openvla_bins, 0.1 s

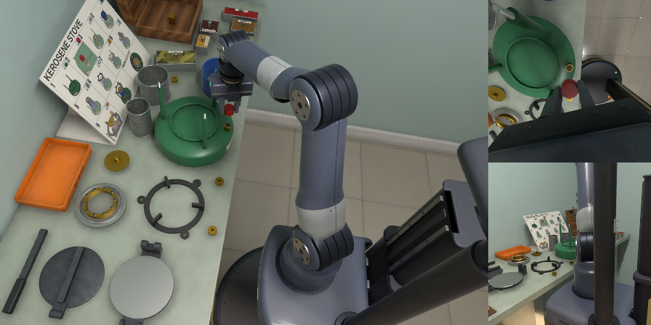R -43 -156 1108, -9 54 83, 98 -10 17, 31. Base. Camera 1035, 9 -54 -84

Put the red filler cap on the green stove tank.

127 134 141 129 125 124 67 128 128 128
